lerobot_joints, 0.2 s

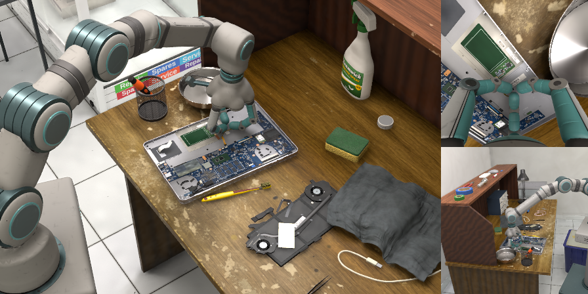R joints -39 44 23 55 5 59 4, 568 391 7, -7 4 -100, 84 54 -4, 10, tips 0 -15 161, 13 8 161, -13 6 160. Camera 194 -957 1361, 18 68 -71, 96 -28 -3
{"j1.pos": -39.4, "j2.pos": 44.1, "j3.pos": 23.2, "j4.pos": 55.4, "j5.pos": 5.2, "j6.pos": 59.3, "j7.pos": 3.8, "grip.pos": 6, "thumb_x.pos": 0.0, "thumb_y.pos": -15.3, "thumb_z.pos": 160.6, "index_x.pos": 13.3, "index_y.pos": 7.7, "index_z.pos": 160.7, "middle_x.pos": -12.7, "middle_y.pos": 6.5, "middle_z.pos": 159.5}

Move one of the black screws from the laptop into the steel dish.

{"j1.pos": -39.4, "j2.pos": 44.3, "j3.pos": 23.2, "j4.pos": 55.3, "j5.pos": 5.2, "j6.pos": 59.3, "j7.pos": 3.7, "grip.pos": 6, "thumb_x.pos": 0.0, "thumb_y.pos": -16.0, "thumb_z.pos": 161.1, "index_x.pos": 13.7, "index_y.pos": 7.4, "index_z.pos": 160.5, "middle_x.pos": -13.7, "middle_y.pos": 8.5, "middle_z.pos": 161.6}
